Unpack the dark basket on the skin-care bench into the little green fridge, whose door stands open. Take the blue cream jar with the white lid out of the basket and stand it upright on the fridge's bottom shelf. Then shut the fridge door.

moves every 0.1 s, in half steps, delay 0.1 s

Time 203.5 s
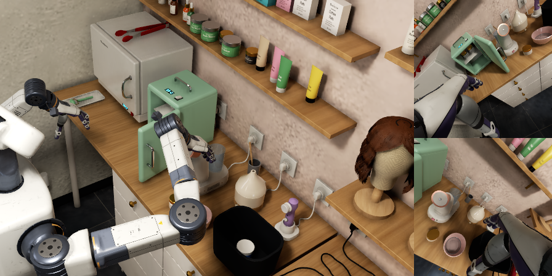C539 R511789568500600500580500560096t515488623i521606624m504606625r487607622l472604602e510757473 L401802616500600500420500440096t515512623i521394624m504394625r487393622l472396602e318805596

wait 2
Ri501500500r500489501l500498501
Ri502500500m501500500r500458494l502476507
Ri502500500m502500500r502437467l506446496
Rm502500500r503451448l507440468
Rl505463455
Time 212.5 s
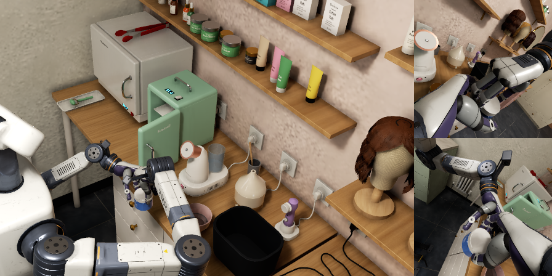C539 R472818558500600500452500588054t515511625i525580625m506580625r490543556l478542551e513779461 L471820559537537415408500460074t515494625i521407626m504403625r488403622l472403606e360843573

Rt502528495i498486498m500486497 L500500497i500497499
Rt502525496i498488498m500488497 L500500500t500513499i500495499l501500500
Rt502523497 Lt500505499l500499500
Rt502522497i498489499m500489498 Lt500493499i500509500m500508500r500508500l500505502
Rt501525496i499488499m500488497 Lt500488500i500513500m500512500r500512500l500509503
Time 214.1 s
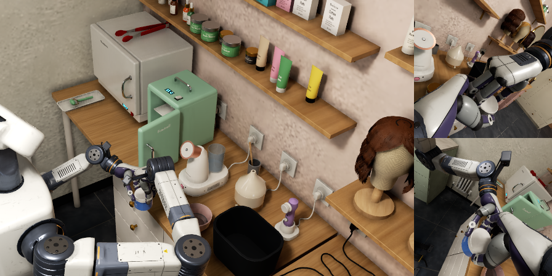C539 R472818558500600500452500588055t515510624i524580626m506580626r490543556l478542551e513779461 L471820558537537415408500460055t516488624i520418625m504418625r487420621l473423609e360843573

R500500500t502522497i498489498m500489497 Lt501469493i500519497m501510498r501504500
Rt501510499i499495499m500495499 Lt500475496i500516498m500509499r501503500
Rt500499500i500501500m500501500 Lt500478497i500514499m500508499
Rt500498500i500503500m500503500 Lt499479497i500513499
Rt500496500i500504500m500504500 Lt500478497i500514499
Rt500491500i500510500m500510500r500498502l500499501 Lt501470494i500517497m500509498
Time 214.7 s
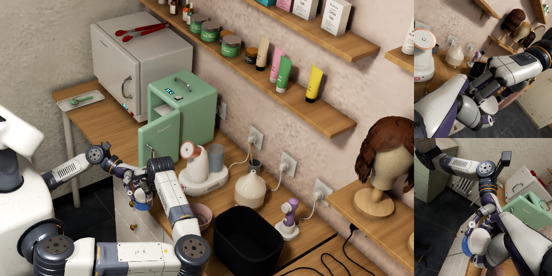C539 R472818558500600500452500588060t515508624i524583625m506583626r490543556l478542551e513779461 L472820558537537415408500460056t514489624i521418626m504418625r488420622l473423609e360843573

Rt500493500i500508500m500508500r500498506l501498505 Lt503461490i499521496m501511497r500505499
Rt500497500i500504500r500500505l500499503 Lt504458489i499523496m501512498
Rt500501500m500501500r500499503l501499505
R500484500r500500502l500499504 Lt504460490i500522496
R500460500498502501500r500500502 Lt503463491i500521497m500511498
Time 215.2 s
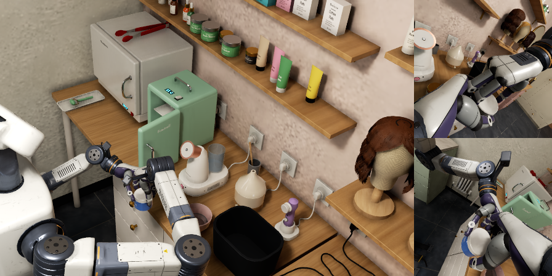C539 R472818558500600500452500588074t515502624i524591625m506591626r490541561l479540556e513779461 L471820558537537415408500460055t514489624i521419625m504418625r487420621l473423609e360843573

R512450483498506501500t500501500r500500502 Lt503466492i500519497m500510498r500504500
R527460456500510500500r500500502l501500501e512476450 Lt502469494i499517497m500509498
R544478436501518502500r500500502e515482418 L491500517t502472495i499516498r500503500
R551496428501526502500r500500502 L480502543501500502500t502473495m500508498
R550506434498530501500 L462504572i500515498
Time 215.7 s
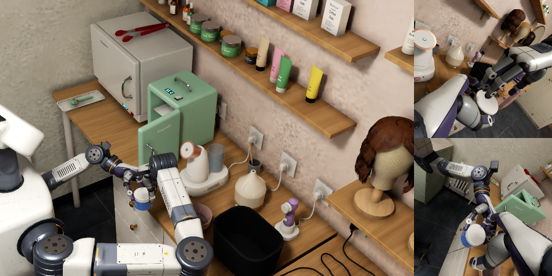C539 R478809549500600500461500592073t515503624i524591625m506591626r490541565l479539559e515774448 L470820561537537415408500460055t515489624i521419625m504418625r487420622l473423609e359842574

R543508444499528498500 L449504588500496500500i500516498
R534506456499522498500 L435504583500488500500t502470494i500518497m501509498r501504499
R527506464500518500500 L429500565500480500500t502468493i500519497m501510498
R519504475498512501500 L432496543500478500500t502467493e432496477
L442496530500480500500
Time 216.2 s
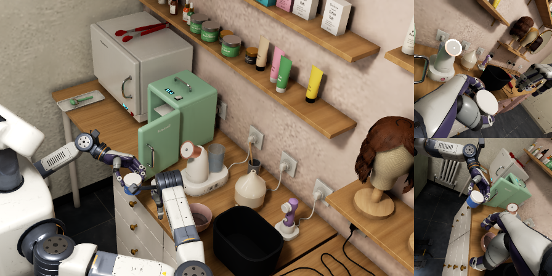C539 R487811536500600500481500598073t515503624i524591625m506591626r490541566l479539559e514774433 L457821580545538419413500451055t515489624i521419625m504418625r488420621l473423609e343839576

L463498518500488500500t503468493
L485500509
R501500502
L502500499500500500500
hold
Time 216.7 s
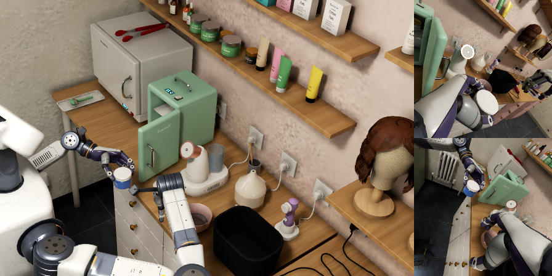C539 R488811536499600499482500598073t515503624i524591625m506591626r490541566l479539559e514774434 L451821583551538423417500445055t515489624i521419625m504418625r488420621l473423609e339839573

B501500502
B508500512
B520500527
R504502505500500500500 B532499543
B542498556
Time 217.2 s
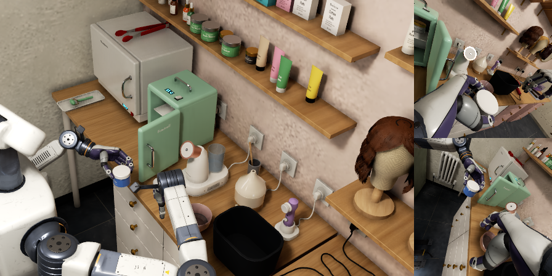C539 R488810544500600500476500597073t515503624i524591625m506591626r490541566l479539559e523774448 L449820589556538426420500440055t515489624i521419625m504418625r488420621l473423609e338839574

B548497564
B550494567
B546492565
B541491559
B532491546
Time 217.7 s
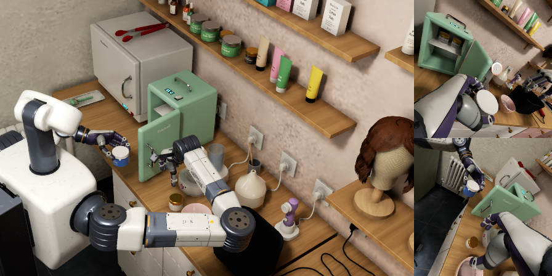C539 R492811583500600499454500589073t515503624i524591625m506591626r490541566l479539559e549774497 L443821617572538441437500423055t515489624i521419625m504418625r488420621l473423609e338839575

B521493531
B510497515
hold
hold
hold
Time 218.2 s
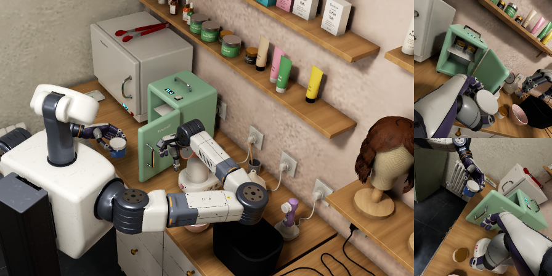C539 R491811594500600499447500585073t515503624i524591625m506591626r490541566l479539559e553774508 L439821625576538447443500418055t515489624i521419625m504418625r488420621l473423609e339839574

hold
hold
hold
hold
L505498524500492500500
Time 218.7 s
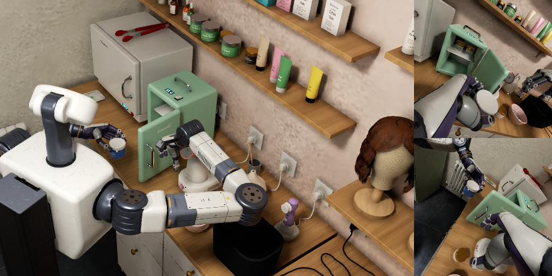C539 R491811594500600500447500585073t515503624i524591625m506591626r490541566l479539559e553774508 L440821624576538447443500418055t515489624i521419625m504418625r488420621l473423609e339839574

L513498552500482500500
L522504577500474500500
L529514585500468500500
L536528587500462500500
L541538582500460500500
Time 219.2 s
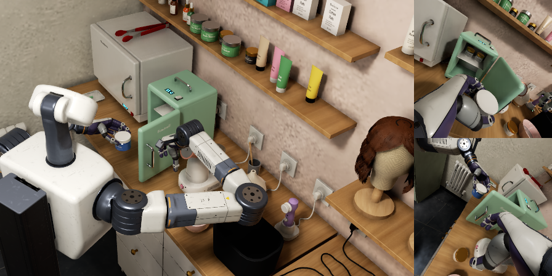C539 R491811594500600500447500585073t515503624i524591625m506591626r490541566l479539559e553774508 L445823641585538462459500409055t515489624i521419625m504418625r488420621l473423609e347841579

L545550576500462500500
L549556573502462499500e587530483
L549562569502462499500
R500500500 L550566563500462500500
L545562554500466500500e577512484
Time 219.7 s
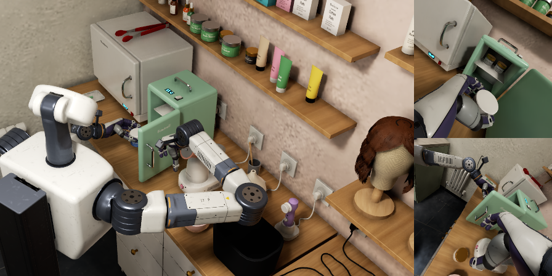C539 R491811594500600500447500585073t515503624i524591625m506591626r490541566l479539559e553774508 L457836661592537492491500400055t515489624i521419625m504418625r488420621l473423609e368847575

L542556544500470500500e557504494
L533546536500474500500e542500500
L527538528500480500500e535502500
L515520516e523500500
L506508505500496500500e510500499
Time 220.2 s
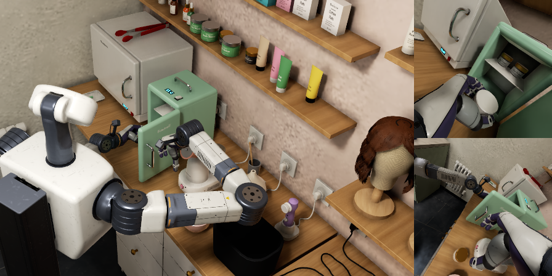C539 R491811594500600500447500585073t515503624i524591625m506591626r490541566l479539559e553774508 L466849671592537512513500401055t515489624i521419625m504418625r488420621l473423609e378847575

Le503500497
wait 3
R500500500
L499498498
hold
hold
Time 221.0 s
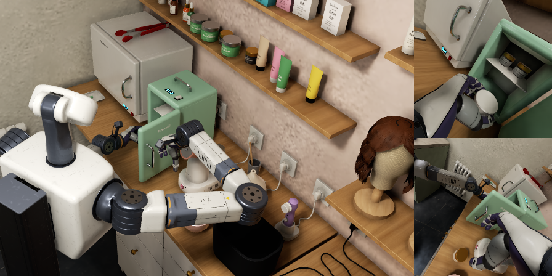C539 R491811594500600500447500585073t515503624i524591625m506591626r490541566l479539559e553774508 L467849671592537512513500401055t515489624i521419625m504418625r488420621l473423609e378848574

hold
L522500517e504490528
L542500536e510480555
L555500553e523470570
L556504557e541468563
L558502556e554464555
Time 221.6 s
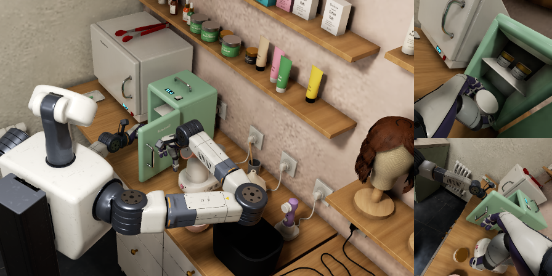C539 R491811594500600500447500585073t515503624i524591625m506591626r490541566l479539559e553774508 L475849678592537512513500401055t515489624i521419625m504418625r488420621l473423609e383842586

L559500553e559462552
L556500550501498502500e556460548
L548504544e550460542
L534512532e538468531
L520516519e525478520
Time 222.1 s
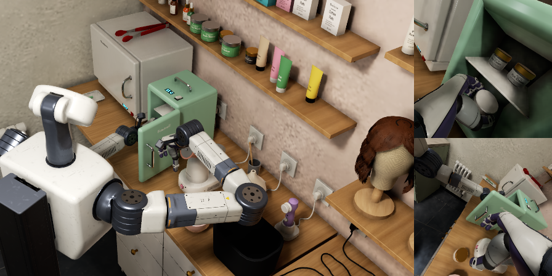C539 R491811594500600500447500585073t515503624i524591625m506591626r490541566l479539559e553774508 L489851691592538513514500401055t515489624i521419625m504418625r488420621l473423609e396833598

L509512508e513490509
Le505496503
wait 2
L500500500
hold
L500500500
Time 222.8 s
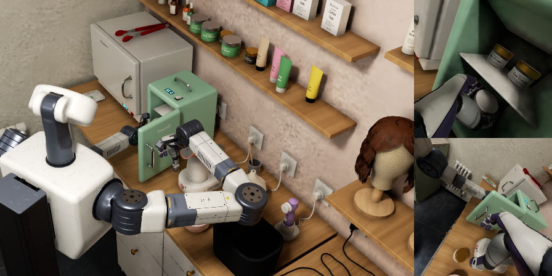C539 R491811594500600500447500585073t515503624i524591625m506591626r490541566l479539559e553774508 L491853693592538513514500401055t515489624i521419625m504418625r488420621l473423609e397831599

L500502500
L500506500
L500508500
L500508500
L499508498
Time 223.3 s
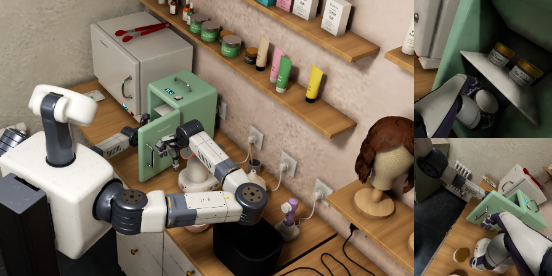C539 R491811594500600500447500585073t515503624i524591625m506591626r490541566l479539559e553774508 L491854693592538513514500401055t515489624i521419625m504418625r488420621l473423609e398831599

L498510499
L500512500
L500500500t501469494i499518497r500503500
hold
hold
